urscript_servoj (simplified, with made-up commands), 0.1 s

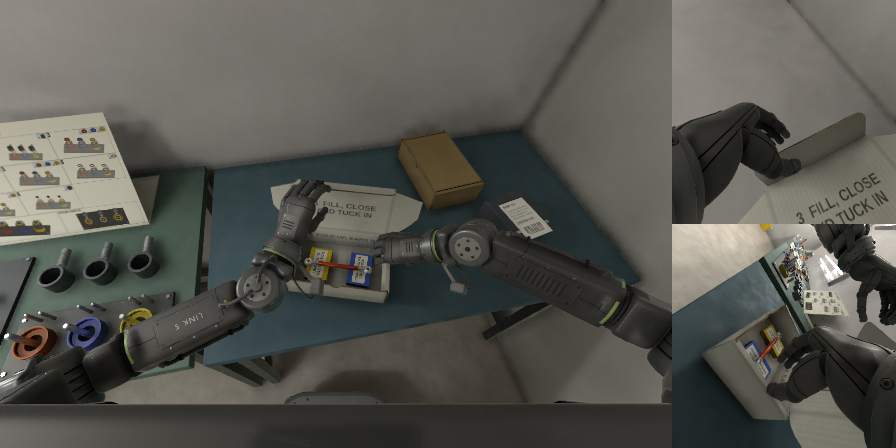R joints 29 53 -61 109 77 -35 -61, 428 -119 107, 34 13 -93, -2 99 13, 30, tips 13 18 105, 18 60 105, 3 61 105, -11 61 103, -23 63 92. L joints 15 36 -59 118 -71 -39 108, 478 21 258, 77 -46 -44, -46 6 -88, 31, tips 13 -18 105, 17 -61 105, 4 -61 106, -10 -61 102, -23 -63 92. Torso joints 846. Base. Head 0 56. Camera 124 -1 704, 56 0 -83, 0 -100 0
right: servoj([0.5137, 0.9306, -1.0672, 1.9045, 1.3379, -0.6171, -1.0655])
right: rq_move(159)
right: set_thumb([0.013, 0.018, 0.105])
right: set_index([0.018, 0.060, 0.105])
right: set_middle([0.003, 0.061, 0.105])
right: set_ring([-0.011, 0.061, 0.103])
right: set_little([-0.023, 0.063, 0.092])
left: servoj([0.2700, 0.6368, -1.0354, 2.0659, -1.2463, -0.6893, 1.8778])
left: rq_move(156)
left: set_thumb([0.013, -0.018, 0.105])
left: set_index([0.017, -0.061, 0.105])
left: set_middle([0.004, -0.061, 0.106])
left: set_ring([-0.010, -0.061, 0.102])
left: set_little([-0.023, -0.063, 0.092])
set_torso([0.846])
set_base([0.000, 0.000, 0.0000])
set_head([-0.0018, 0.9779])

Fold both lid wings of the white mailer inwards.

right: servoj([0.5138, 0.9320, -1.0666, 1.9047, 1.3402, -0.6170, -1.0680])
right: rq_move(157)
right: set_thumb([0.013, 0.017, 0.105])
right: set_index([0.018, 0.061, 0.105])
right: set_middle([0.004, 0.061, 0.105])
right: set_ring([-0.011, 0.062, 0.103])
left: servoj([0.2725, 0.6419, -1.0338, 2.0721, -1.2229, -0.6890, 1.8653])
left: rq_move(150)
left: set_thumb([0.013, -0.016, 0.105])
left: set_index([0.017, -0.062, 0.105])
left: set_middle([0.004, -0.062, 0.106])
left: set_ring([-0.010, -0.063, 0.102])
left: set_little([-0.023, -0.065, 0.092])
set_base([0.000, 0.000, 0.0001])
